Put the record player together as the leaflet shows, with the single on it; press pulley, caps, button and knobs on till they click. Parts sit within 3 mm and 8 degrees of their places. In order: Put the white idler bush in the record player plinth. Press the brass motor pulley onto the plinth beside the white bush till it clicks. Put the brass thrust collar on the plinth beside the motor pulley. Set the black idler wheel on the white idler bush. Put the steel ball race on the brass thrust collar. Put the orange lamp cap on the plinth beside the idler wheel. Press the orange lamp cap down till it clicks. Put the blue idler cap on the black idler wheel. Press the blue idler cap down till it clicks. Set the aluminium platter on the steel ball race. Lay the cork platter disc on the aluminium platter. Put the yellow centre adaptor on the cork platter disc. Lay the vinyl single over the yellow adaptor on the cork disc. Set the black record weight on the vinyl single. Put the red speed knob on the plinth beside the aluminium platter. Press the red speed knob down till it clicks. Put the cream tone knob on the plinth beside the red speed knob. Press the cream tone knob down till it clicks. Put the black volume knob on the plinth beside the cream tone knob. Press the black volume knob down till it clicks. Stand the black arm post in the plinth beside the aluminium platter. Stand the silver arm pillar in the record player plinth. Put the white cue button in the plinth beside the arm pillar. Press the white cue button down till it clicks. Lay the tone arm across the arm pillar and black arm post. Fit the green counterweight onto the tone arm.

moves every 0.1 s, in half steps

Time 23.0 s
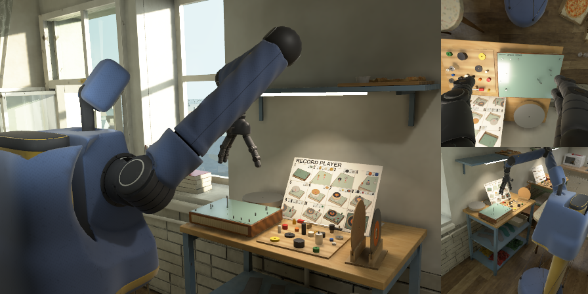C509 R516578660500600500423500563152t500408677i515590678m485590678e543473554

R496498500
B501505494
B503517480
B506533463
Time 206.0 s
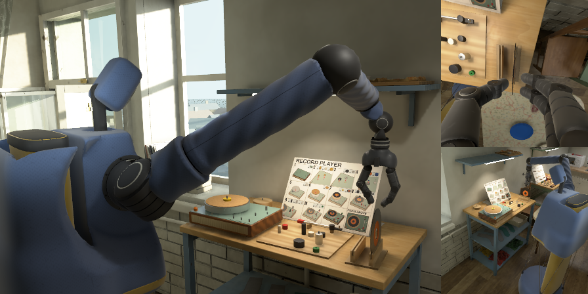C509 R631600581499600500585501447022t500477677i515522678m485522678e565492493

hold
hold
R496520499
R494542501
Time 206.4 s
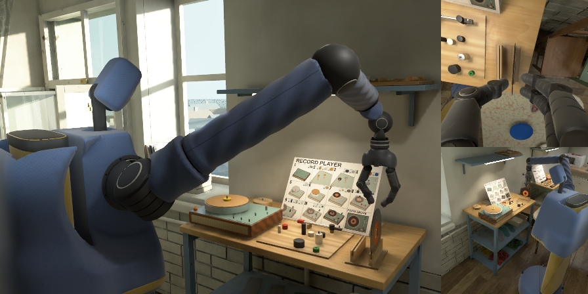C509 R630601581500600500584500446022t500477677i515522678m485522678e565492493

R493550502
R495540503
R495520503
R494504501
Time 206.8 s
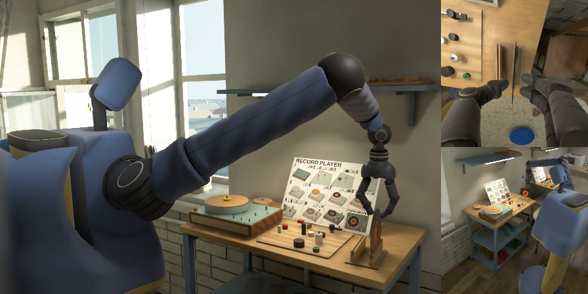C509 R630610581500600500584500446022t500477677i515522678m485522678e567497493

hold
R497496500
hold
hold
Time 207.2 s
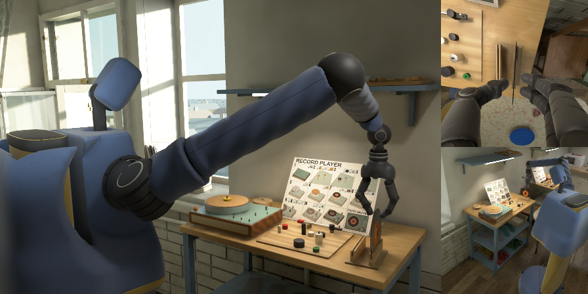C509 R630610581500600500584500446022t500477677i515522678m485522678e568497493

hold
hold
R497494500
hold
R497496503
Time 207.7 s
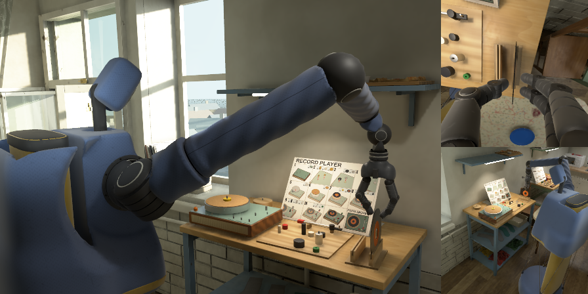C509 R630610581500600500584500446022t500477677i515522678m485522678e567497493

hold
Rt500506500i500494500m500495500
hold
Rt500506500i500494500
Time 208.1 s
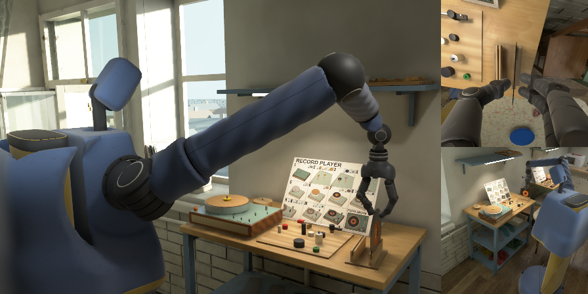C509 R630610582500600500584500446013t500482677i515517678m485518678e568497493

Rt500506500i500494500m500495500
Rt500505500i500494500m500495500
Rt500506500i500494500m500495500
Rt500506500i500494500m500495500
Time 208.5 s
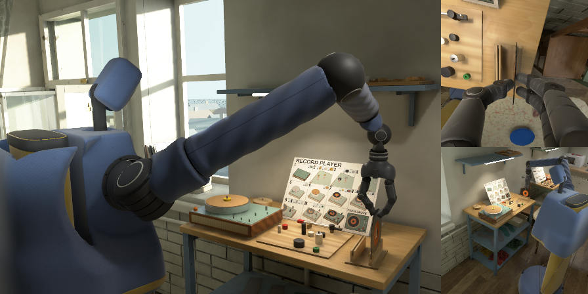C509 R630610582500600500584500446001t500488677i515511679m485513678e568497493

Ri500495500m500495500
R496482499t500500499i500499499m500495500
R496458499t500503499i500497499m500499500
R494436501502504504500t500507497i500494497m500497498
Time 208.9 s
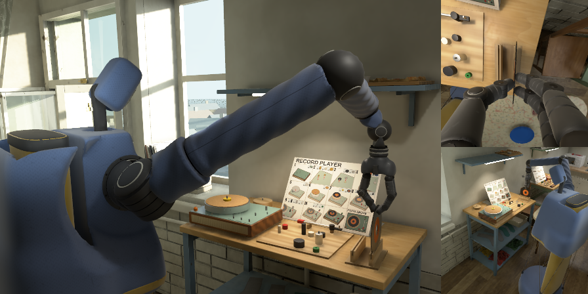C509 R630605582499600500584501446000t500489677i515510679m485511679e567495493

R489428504502508507500t500512495i500491496m500495497
R467446509503520515500t500513494i500490496m500492496
R434472521503534525500
R407494533499544533500e512520510
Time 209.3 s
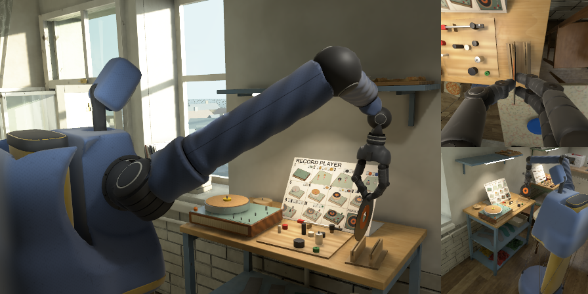C509 R623596584489599503575510435000t500491677i515509678m485511678e565493492

R394502543497548536500i500490496
R391502548492548535500t500511495
R391502548490548535500e512518523
R393502553486548533500e511516524
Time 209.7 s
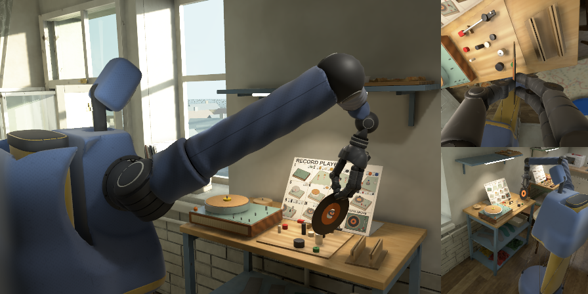C509 R598597594465594506540521411000t500491677i515509678m485511678e568497494

R396502555485548531500e521534519
R402504557484548533500e523538516
R408506557482548532500e520536514
R409504558480548531500e525550507
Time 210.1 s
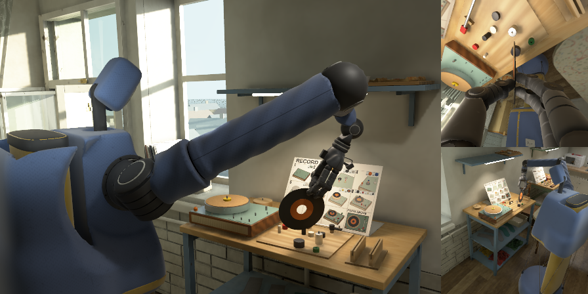C509 R578598606449585509503513401000t500491677i515509678m485511678e571502497

R412504558478548531500
R417504559478548531500
R420506561478548531500
R423506561478548531500
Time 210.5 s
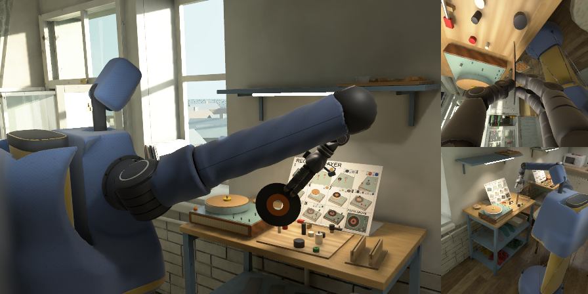C509 R561599619436575515469493405000t500491677i515509678m485511678e577517498

R424506562478546531500
R427506562478546531500
R430506564478546531500
R433508564478546534500e523608488
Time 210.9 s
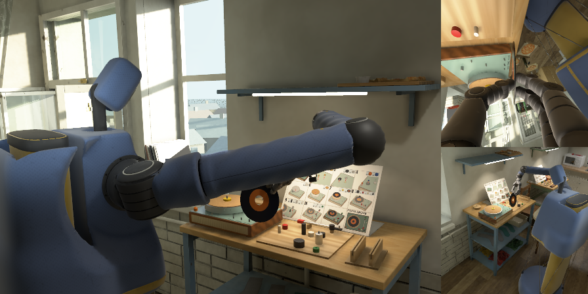C509 R546600632428565525445468423000t500491677i515509678m485511678e583536498

R436508564478546534500e519608489
R437508562480546535500e512610489
R438508563480546535500
R443512564480546538500
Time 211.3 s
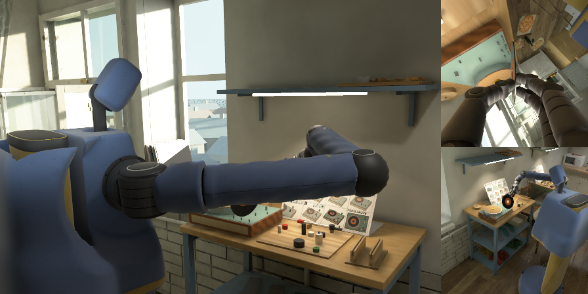C509 R534602645424553539435443450000t500491677i515509678m485511678e586557497

R444512566481544539500
R447514565483544540500
R448516564483542540500
R451518563484542541500
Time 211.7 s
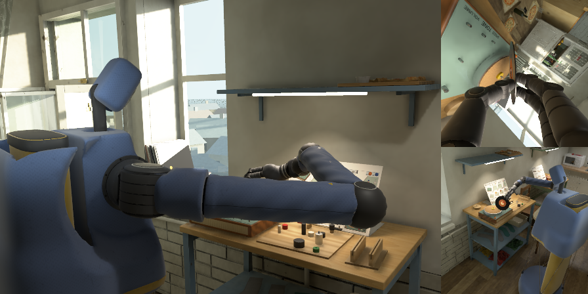C509 R524605659425539554443421478000t500491677i515509678m485511678e586578498

R454520563488542544500e485606496
R458524561489542545500
R462528557491540546500
R466534552494538546500m500491496
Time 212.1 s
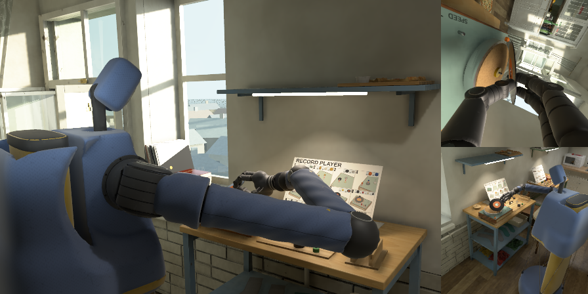C509 R516610672434522572468405499000t500491677i515509678m485511678e582599499

R472542544496536546500
R478542534499532543500
R486542520501526534500e458606482
R492528509502516523500e467576484
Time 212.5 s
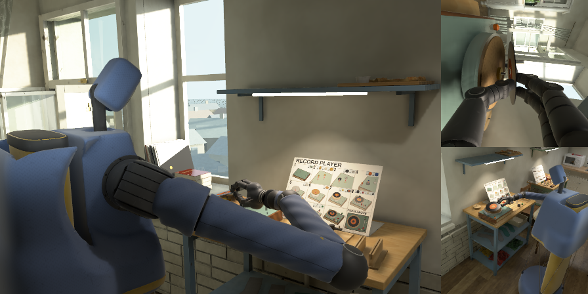C509 R513618678445507583494400505000t500491677i515509678m485511678e575621498

Re482540488
hold
R496500499500502500500
hold
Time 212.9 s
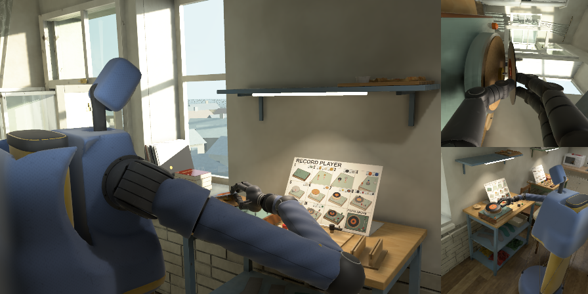C509 R513619678447505584497400505000t500491677i515509678m485511678e573625497

hold
R501500498495500496500
R503504497488500493500
R503504497483500489500
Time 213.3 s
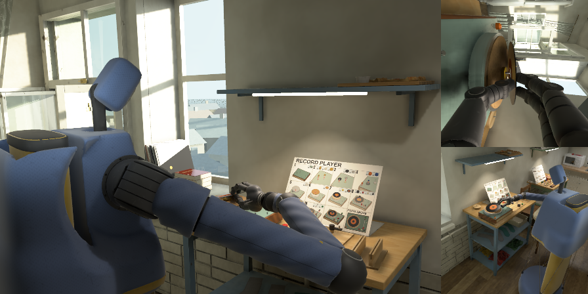C509 R514620678447512584494401510000t500491677i515509678m485511678e574623497

R500504497482500488500
R500504497482500488500
R498504499482500488500
R497502500486500491500
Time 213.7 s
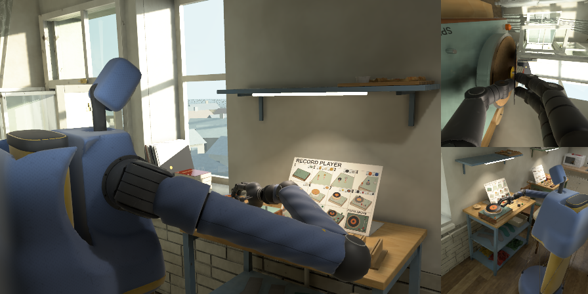C509 R514622677449526582486403522000t500490677i515509678m485510678e577615500

R497502500491500495500
R497500500495498496500
R497498500
R497498500498500499500
